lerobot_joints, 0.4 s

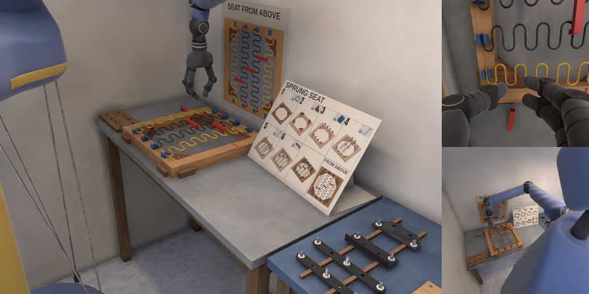R joints 86 35 -107 98 -71 -6 -1, 752 -184 143, 0 0 -100, -89 46 0, 22, tips 0 -23 177, 15 21 178, -15 22 178. Torso joints 887. Base. Camera -541 -1128 696, 75 49 -45, 55 -84 0
{"j1.pos": 85.5, "j2.pos": 35.4, "j3.pos": -106.7, "j4.pos": 97.8, "j5.pos": -71.2, "j6.pos": -6.4, "j7.pos": -0.6, "grip.pos": 14, "thumb_x.pos": 0.0, "thumb_y.pos": -23.0, "thumb_z.pos": 176.7, "index_x.pos": 15.2, "index_y.pos": 21.3, "index_z.pos": 178.5, "middle_x.pos": -15.2, "middle_y.pos": 21.6, "middle_z.pos": 177.8, "t1.pos": 887.1, "forward.pos": 0.0, "left.pos": 0.0, "turn_left.pos": 0.0}

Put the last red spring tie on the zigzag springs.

{"j1.pos": 84.9, "j2.pos": 24.7, "j3.pos": -105.4, "j4.pos": 87.8, "j5.pos": -71.9, "j6.pos": -4.7, "j7.pos": 3.4, "grip.pos": 14, "thumb_x.pos": 0.0, "thumb_y.pos": -22.7, "thumb_z.pos": 176.0, "index_x.pos": 15.2, "index_y.pos": 21.4, "index_z.pos": 177.6, "middle_x.pos": -15.2, "middle_y.pos": 21.9, "middle_z.pos": 177.8, "t1.pos": 884.3, "forward.pos": 0.0, "left.pos": 0.1, "turn_left.pos": 0.0}
